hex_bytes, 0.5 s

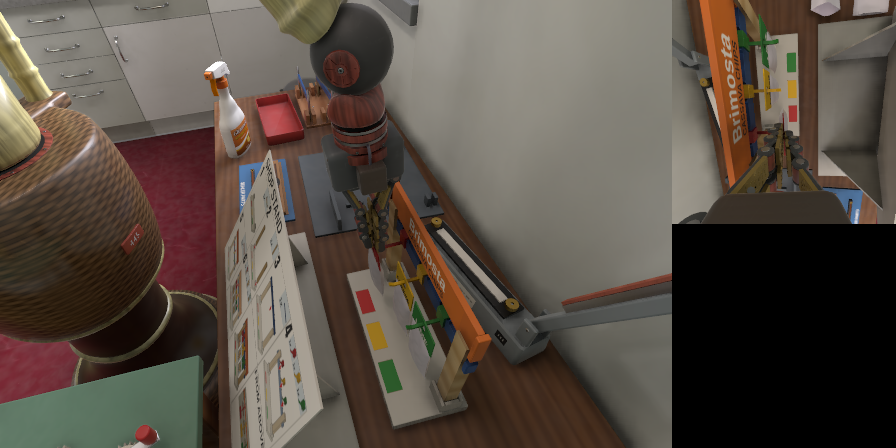R 33 415 380, 9 100 2, -97 9 -22, 2. Base. Camera 1253, -4 71 70, 100 5 0

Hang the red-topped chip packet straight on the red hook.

8036FB83B816807801FFE800800800
